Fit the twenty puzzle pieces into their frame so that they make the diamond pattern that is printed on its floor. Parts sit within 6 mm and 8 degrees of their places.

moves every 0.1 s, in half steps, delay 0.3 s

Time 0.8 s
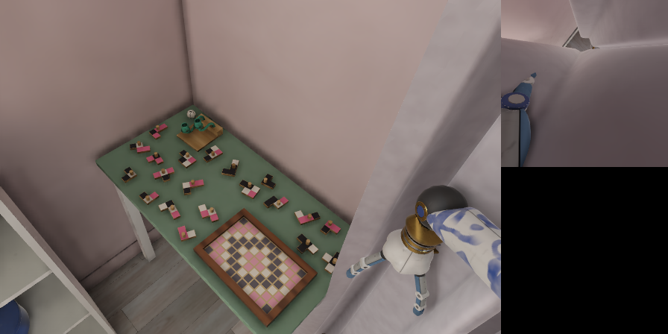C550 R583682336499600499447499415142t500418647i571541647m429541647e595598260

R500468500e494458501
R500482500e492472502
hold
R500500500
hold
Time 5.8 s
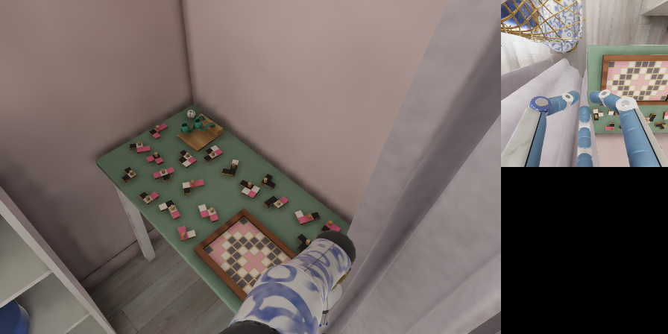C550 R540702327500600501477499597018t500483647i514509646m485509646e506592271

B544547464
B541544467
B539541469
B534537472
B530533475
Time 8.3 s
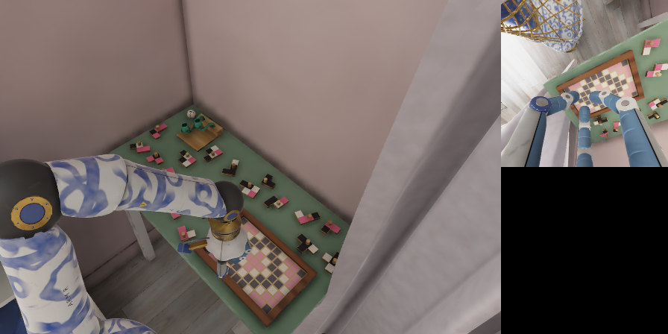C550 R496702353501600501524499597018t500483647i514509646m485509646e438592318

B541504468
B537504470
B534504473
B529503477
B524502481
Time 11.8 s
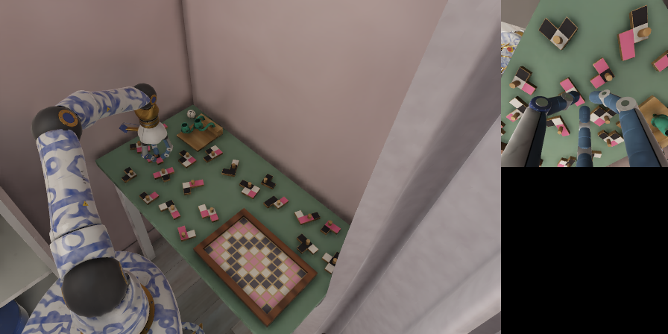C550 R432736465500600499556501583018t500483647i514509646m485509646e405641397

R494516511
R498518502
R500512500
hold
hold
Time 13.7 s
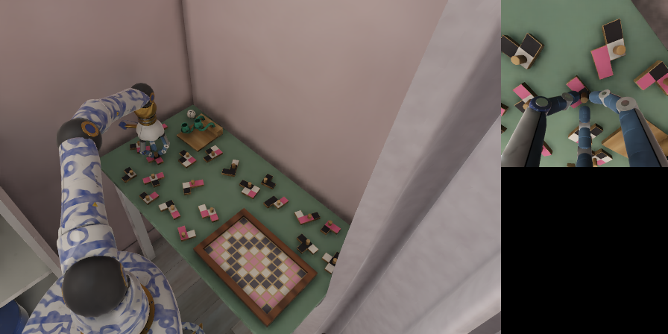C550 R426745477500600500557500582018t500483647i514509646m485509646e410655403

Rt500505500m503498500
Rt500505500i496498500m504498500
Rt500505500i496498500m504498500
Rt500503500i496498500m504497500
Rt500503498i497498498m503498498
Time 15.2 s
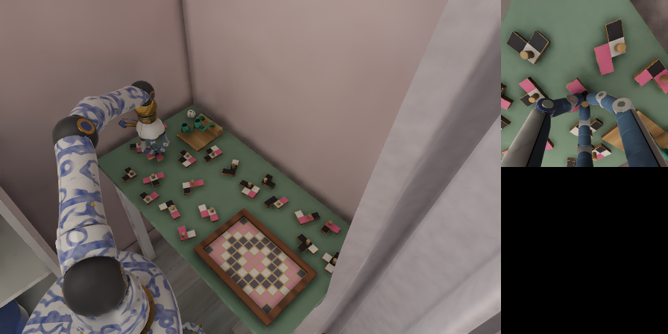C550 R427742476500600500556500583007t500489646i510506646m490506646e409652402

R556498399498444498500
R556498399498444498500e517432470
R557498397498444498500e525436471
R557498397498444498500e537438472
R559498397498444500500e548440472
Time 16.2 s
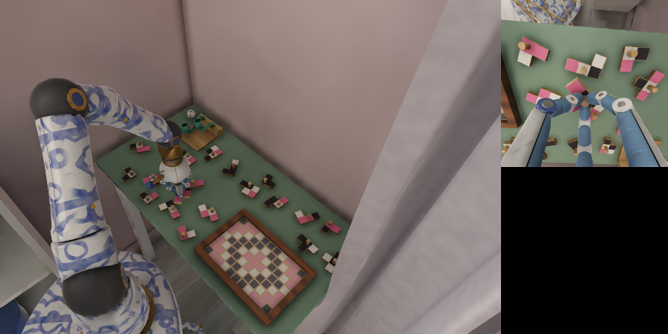C550 R456736425500600501463499593007t500489646i510506646m490506646e419614385

R558500399500444500500e572470463
R556500401500446498500e570474462
R547500415498454498500e560480464
R536500436498464500500e548488472
R524508457498476500500e538498484
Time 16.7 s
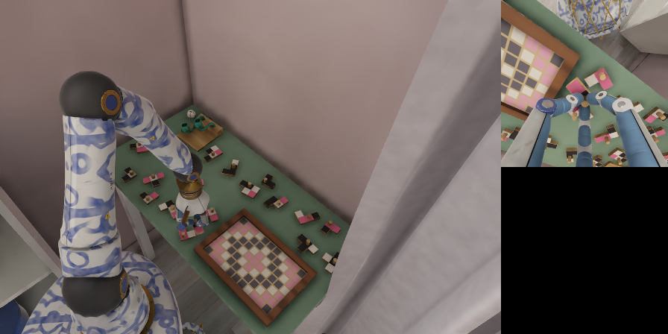C550 R471736397500600501422499562007t500489646i510506646m490506646e440602376

R515516475498484500500e532506498
R508522488e526512507
R501522496e521514512
R500516498e512510510
hold
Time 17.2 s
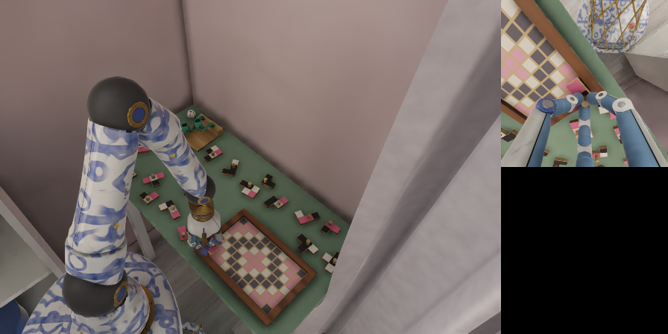C550 R479739384500600500408500540007t500489646i510506646m490506646e453600369

R500502500
hold
hold
hold
R506500501
R513502502
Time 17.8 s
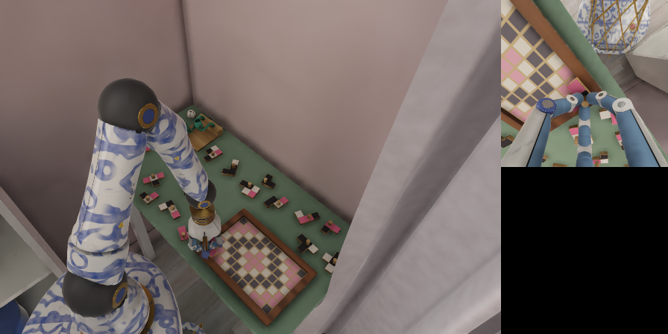C550 R479742383500600500408500540007t500489646i510506646m490506646e457602371

R508504500
R502506502
R500510502
R500510500
R498508500
R494506501502500500500
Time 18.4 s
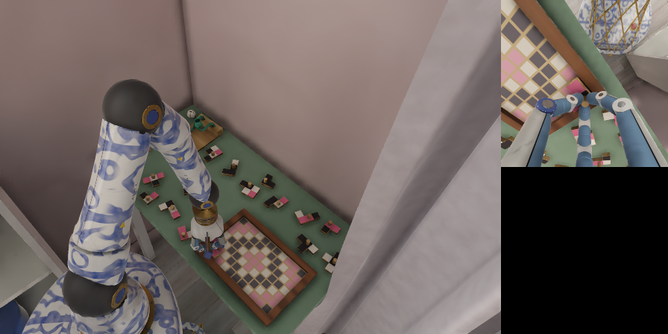C550 R480743384500600500408500540007t500489646i510506646m490506646e458603372

R494506501
R498506500
R500504500
hold
hold
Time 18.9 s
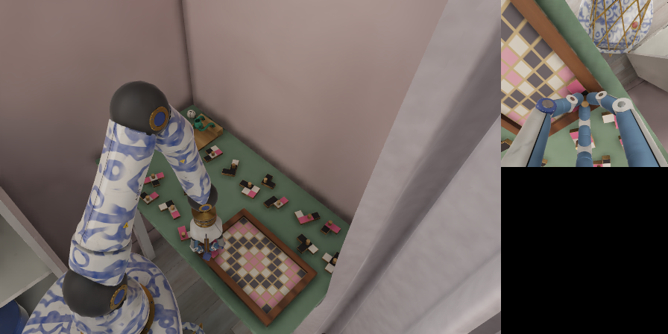C550 R480745384500600500408500540007t500489646i510506646m490506646e460604372

Rt500503499i496497498m505498498
Rt500501500i499500500m501500500
Rt500499500i501500500m499500500
Rt500498500i501501500m498501500
Rt500498499i502501499
Rt500497500i502501500m498501500
Ri502501500m498501500
Rt500497500
hold
Rt500498500m499501500
Ri501500500
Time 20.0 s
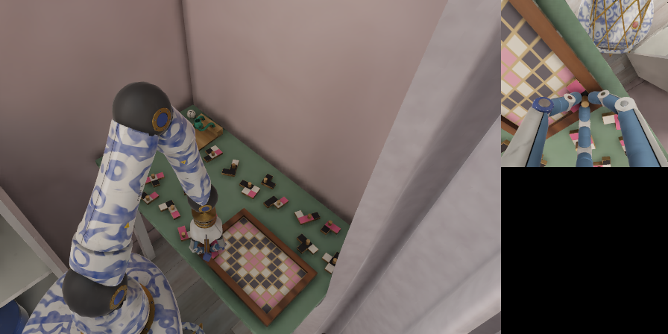C550 R480745384500600500408500540015t500485646i514508646m486508646e461605373

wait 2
R500494500
R500488500
R500482500
R500480500
R497486505
R493492514498502500500
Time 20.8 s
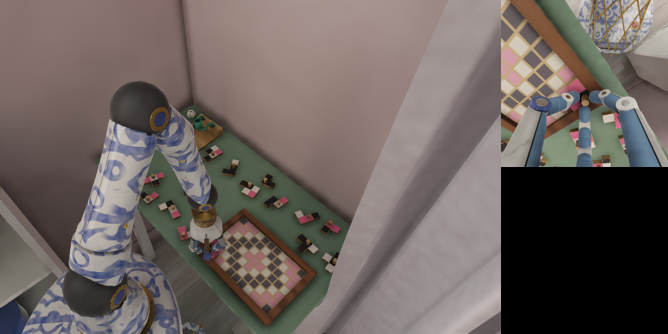C550 R480744384500600500408500540018t500483646i515508646m485509646e460604372

R480490532498504500500
R467484551500508498500
R452488575500512498500
R439494596500514500500e420518538
R437500604500514500500e422526540
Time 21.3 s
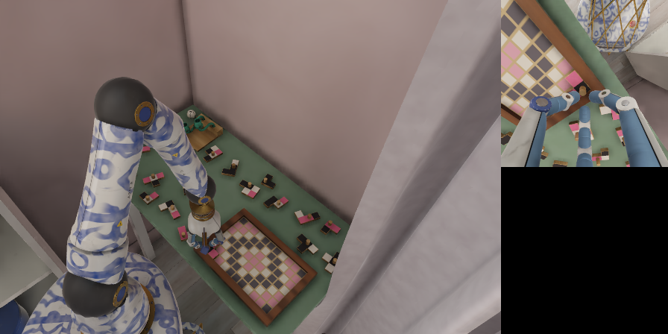C550 R478740387500600500409500541018t500483646i515508646m485509646e453602372

R435500605502516500500e427530535
R435500605502516502500e433534532
R435500603502516502500
R437502602500514500500
R437502602500514500500
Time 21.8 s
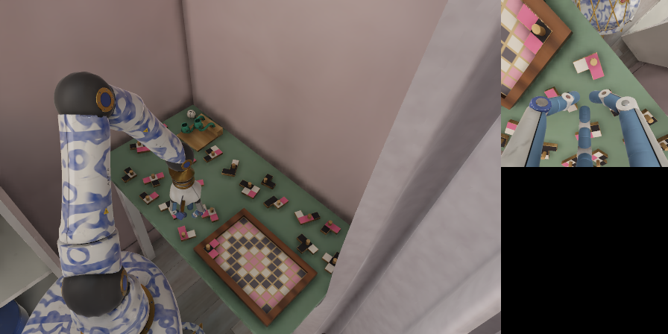C550 R464739409501600499414501551018t500483646i515508646m485509646e432607381

R435500603502516502500
R436500600502516502500
R446500586502512502500e468550525
R460502567502510500500
R474506544
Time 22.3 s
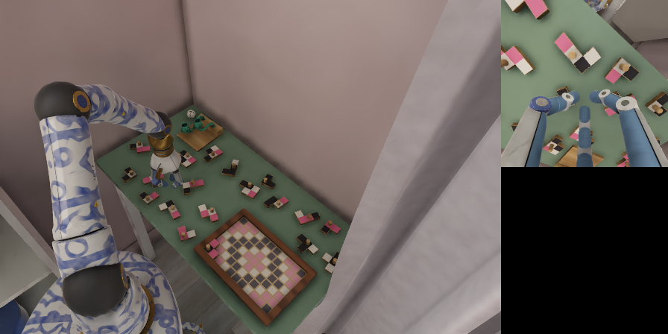C550 R444739440500600499424501565018t500483646i515508646m485509646e417620389

R485512525502504502500
R494518513
R499520504
R502514500
hold
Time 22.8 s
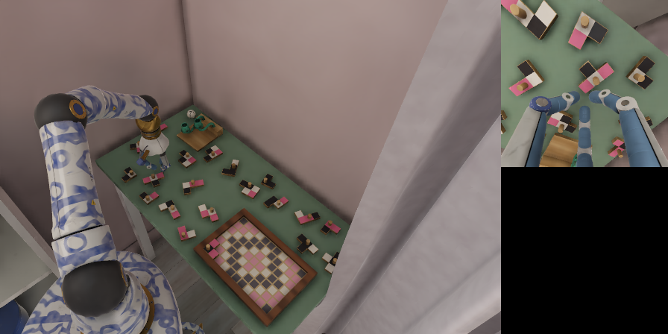C550 R434740456501600499429501571018t500483646i515508646m485509646e411631395

hold
R500500500
hold
hold
hold
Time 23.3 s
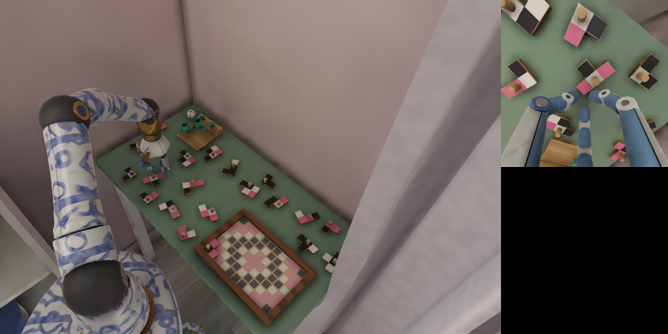C550 R434743457500600500429500571018t500483646i515508646m485509646e412632396

R493492493
R485488487
R478490482
R476496480
R480500482
R487500486
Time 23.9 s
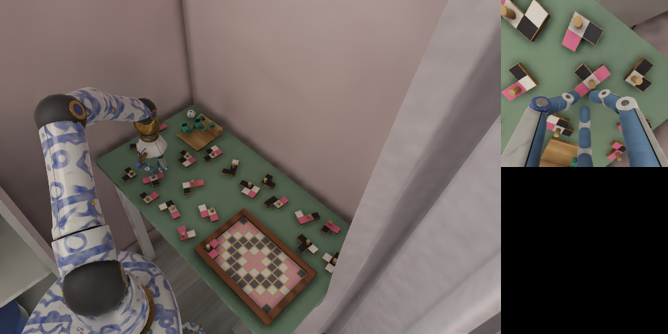C550 R432742455500600500429500571018t500483646i515508646m485509646e411631394

R493502495
R498506498
hold
R500502500
hold
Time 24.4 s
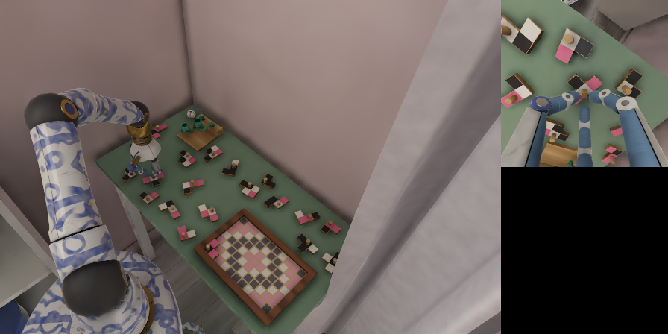C550 R428742452500600500429500571018t500483646i515508646m485509646e408628392

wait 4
R502506500
R502512500
R500518500
R498522498
R500516500
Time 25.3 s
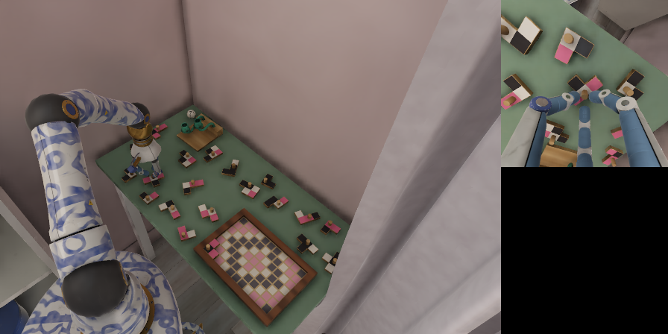C550 R428743452500600500429500571018t500483646i515508646m485509646e408629392

R500508500t500502500i498499500m502499500
R500504500t500504500i496498500m504497500
Rt500504500
Rt500504500i496498500m504497500
Rt500504500i496498500m504498500
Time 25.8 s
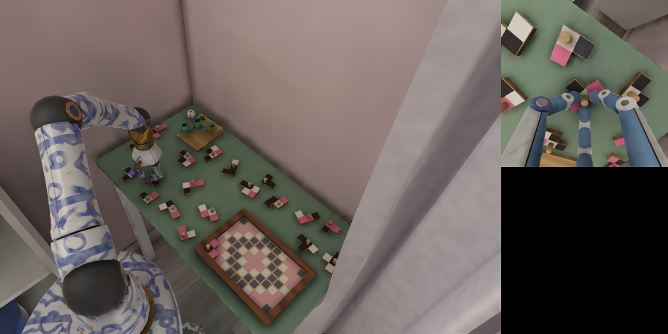C550 R428747452500600500429500571017t500483646i515508646m486509646e408631394

Rt500499500i499500500m501500500
Rt500503498i496498497m505497497
Rt500506497i492495495m509495495
Rt500508496i490494494m510494494
R500494500i491495495
R502486500
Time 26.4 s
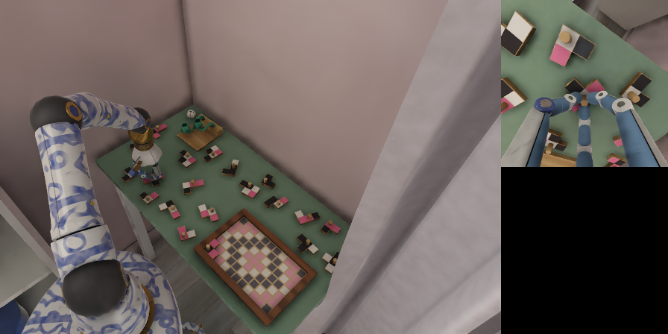C550 R428748452500600500429500571009t500487646i511506646m490506647e408632394

R505472495
R512460489500498500500e499474484
R528454476500496500500
R544456463500494500500
R566472444500492500500
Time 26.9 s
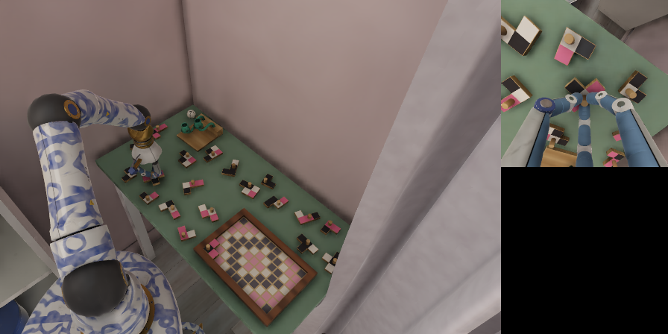C550 R428744451500600500429500571007t500488646i510506646m490506646e409629393

R584490428498488500500
R590498421498488498500
R590500421500488498500
R590500421500486500500e557470487
R590498421498486500500e558476486
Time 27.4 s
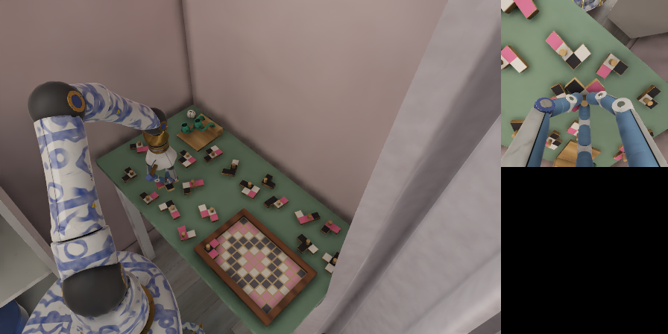C550 R445736437500600500424499565007t500488646i510506646m490506646e417617387

R590498421498488498500
R592500421498488498500
R592500421500488498500
R587500424500488500500
R575498434498490500500
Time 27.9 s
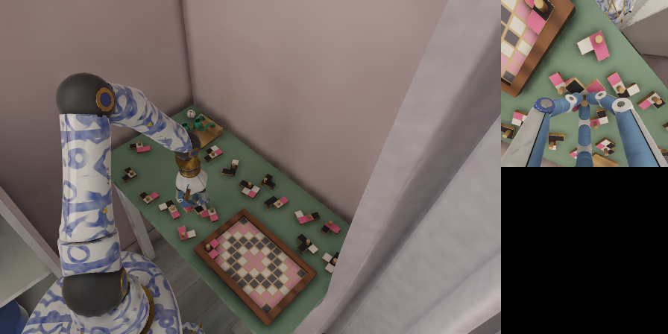C550 R470736415500600500417500555007t500488646i510506646m490506646e434609383

R559500450498492498500
R538508466500494498500
R522516479
R512524489
R504526499e512518518
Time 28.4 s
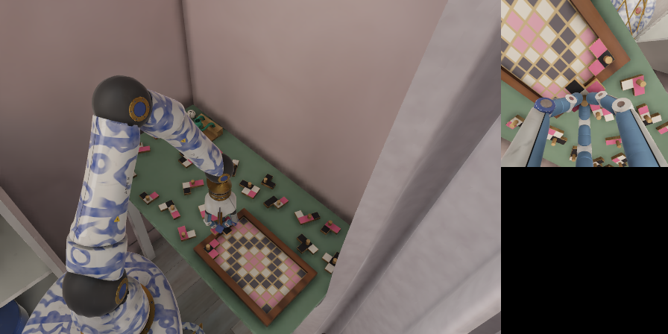C550 R490736398500600500412500547007t500488646i510506646m490506646e452605377

R500518500e503514516
R500508500e501506506
hold
hold
hold
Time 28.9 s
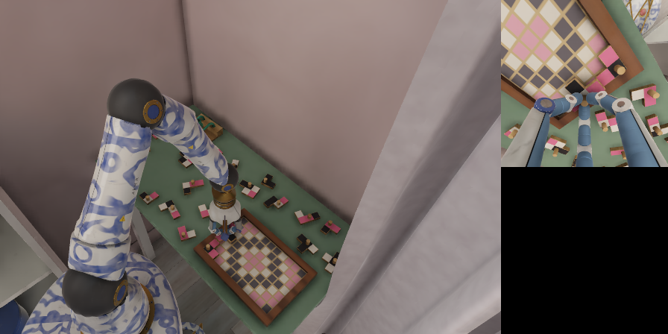C550 R492742396500600500411500546007t500488646i510506646m490506646e456608379

R504500501500498500500
R508504500
R506508501
R502510502
R496508503
R494506503
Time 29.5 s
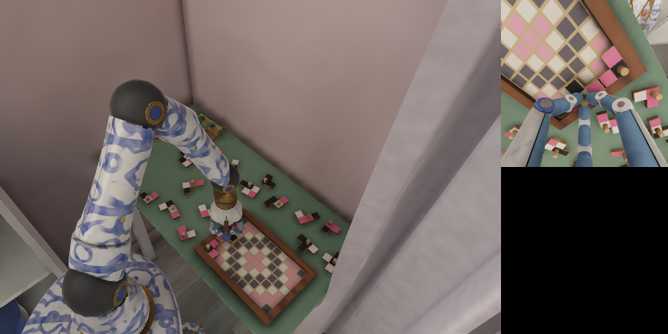C550 R493743396500600500411500545007t500488646i510506646m490506646e457609379

R496506501
R498508500
hold
hold
Rt500505498i494496497m507496496
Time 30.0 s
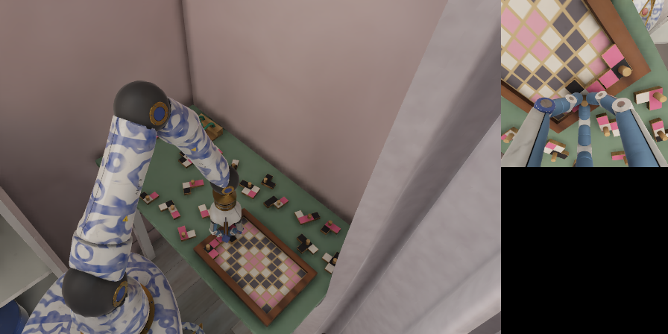C550 R493745397500600500411500545007t500488646i510506646m490506646e458610381

Rt500502499i498499499m502499499
Rt500499500i501500500m499500500
Rt500499500i501501500m499501500
Rt500498500i501501500m498501500
Rt500498500i502501500m498501500
Rt500498500i502501500m498501500
Rm498501500
Rt500498500i501501500m498501500
Ri501501500m498501500
hold
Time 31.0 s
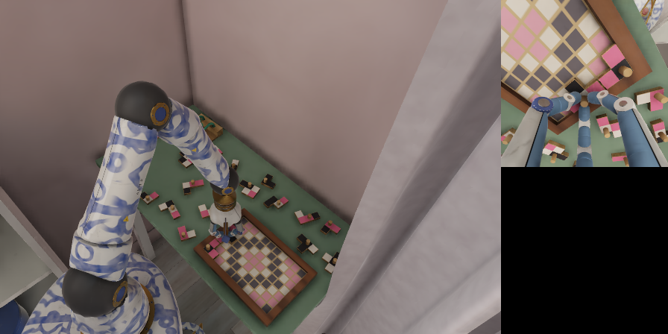C550 R493745397500600500411500546014t500485646i513507646m487507646e459611381

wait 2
R500494500
R500488500
R500482500
R500480500
R494486503
R487492507
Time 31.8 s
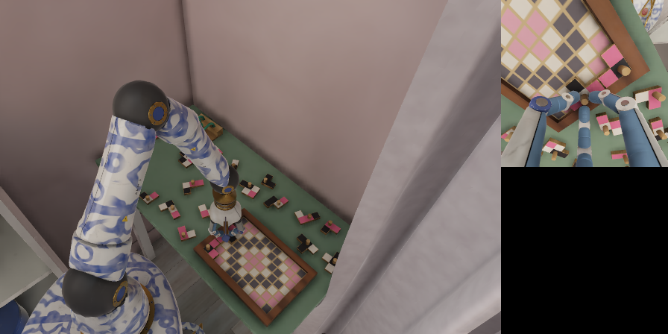C550 R493744397500600500411500546018t500483646i514508646m485508646e458610380

R466488515
R444482525
R418488541500498500500
R398496551
R388500553e417504512
